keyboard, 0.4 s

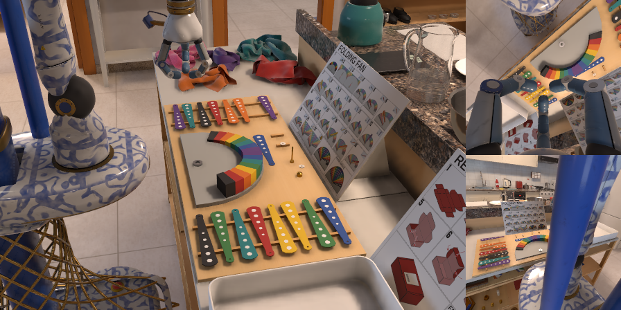R -116 452 1085, -1 100 0, 84 0 53, 22, tips 0 -19 132, 16 10 132, -16 9 133. Base. Camera 1573, -1 52 85, 100 2 0

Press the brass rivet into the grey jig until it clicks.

B 14 -34 -1.0
